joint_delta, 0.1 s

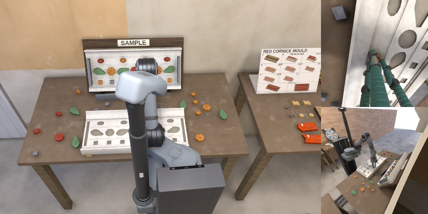R joints -50 49 39 121 -5 23 28, 482 124 47, 0 0 -100, -55 -84 0, 31. Torso joints 822. Base. Camera -488 156 1314, 64 -7 -76, -9 -100 2

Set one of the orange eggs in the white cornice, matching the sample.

R500500501500501498500515 B500500500
